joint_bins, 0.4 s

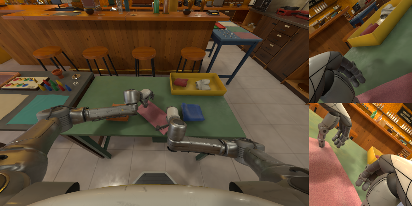R joints 26 35 -72 127 -20 -94 84, 503 -94 829, 31 -2 -95, 95 -6 31, 40, tips 14 23 134, 25 79 135, 6 80 135, -11 80 131. L joints 47 41 -73 106 13 -49 62, 644 36 826, 19 -12 -97, -83 51 -23, 42, tips 14 -21 134, 25 -79 135, 7 -80 135, -11 -80 131. Torso joints 721. Base. Head 0 50. Camera 131 0 1415, 64 0 -77, 0 -100 0

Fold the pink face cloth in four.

122 120 119 131 110 117 129 121 128 127 127 128 128 128 128 128 128 128 128 128 140 127 117 121 142 152 112 102 128 128 128 128 128 128 128 128 128 128 128 128 128 128 128 128 128 128
